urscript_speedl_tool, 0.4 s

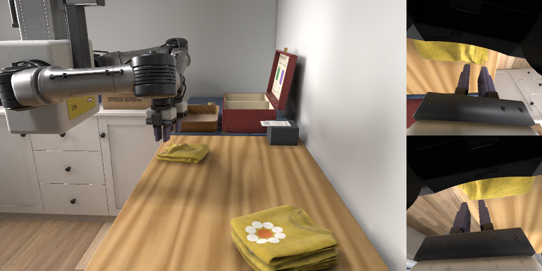R -147 343 1055, 0 100 0, 95 0 -31, 19. L -115 343 1156, 0 100 0, -95 0 31, 19. Base. Camera 427, 0 31 95, 100 1 0

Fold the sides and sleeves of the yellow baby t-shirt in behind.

speedl(in_tool([0.001, 0.021, 0.000, 0.06, -0.01, 0.00]), a=5) # right
rq_move(202) # right
speedl(in_tool([-0.001, -0.021, 0.000, -0.07, 0.00, 0.00]), a=5) # left
rq_move(202) # left
set_base([0.000, 0.000, 0.000])
